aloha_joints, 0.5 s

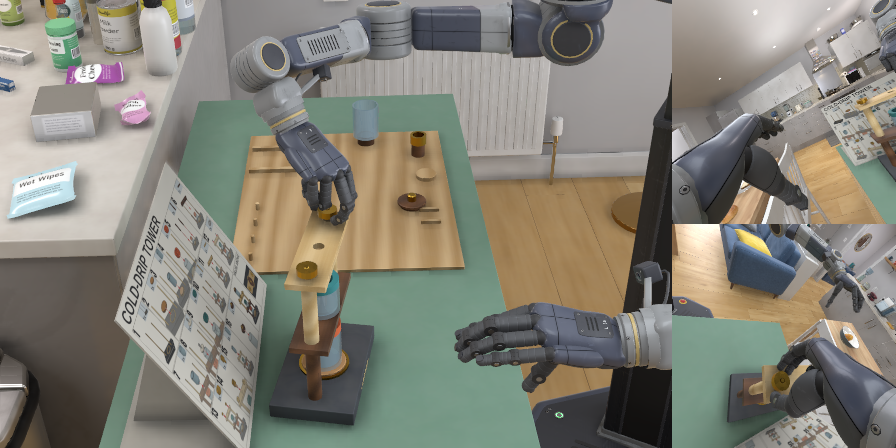R joints 66 88 -79 53 117 -96 -86, 491 -432 271, -1 -3 -100, 21 98 -3, 34, tips 15 22 124, 23 71 126, 6 71 125, -10 40 66, -21 39 59. L joints 5 63 -36 39 107 -47 -67, 712 -67 289, 26 -68 -69, -43 56 -71, 96, tips 15 12 123, 21 -106 124, 4 -106 125, -13 -107 122, -28 -104 102. Torso joints 620. Base. Camera 1501 203 1013, -72 -44 -54, -50 86 -3
[0.080, 1.103, -0.633, 0.673, 1.864, -0.812, -1.170, 1.00, 0.015, 0.012, 0.123, 0.021, -0.106, 0.124, 0.004, -0.106, 0.125, -0.013, -0.107, 0.122, -0.028, -0.104, 0.102, 1.147, 1.533, -1.377, 0.934, 2.048, -1.684, -1.505, 0.35, 0.015, 0.022, 0.124, 0.023, 0.071, 0.126, 0.006, 0.071, 0.125, -0.010, 0.040, 0.066, -0.021, 0.039, 0.059, 0.620, 0.000, 0.000, 0.000]

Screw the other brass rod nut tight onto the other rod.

[0.079, 1.101, -0.631, 0.670, 1.866, -0.813, -1.174, 1.00, 0.015, 0.012, 0.123, 0.021, -0.106, 0.124, 0.004, -0.106, 0.125, -0.013, -0.107, 0.122, -0.028, -0.104, 0.102, 1.049, 1.547, -1.381, 0.797, 2.034, -1.829, -1.743, 0.35, 0.015, 0.023, 0.124, 0.023, 0.071, 0.126, 0.006, 0.071, 0.125, -0.010, 0.040, 0.065, -0.021, 0.039, 0.059, 0.622, 0.000, 0.000, 0.000]
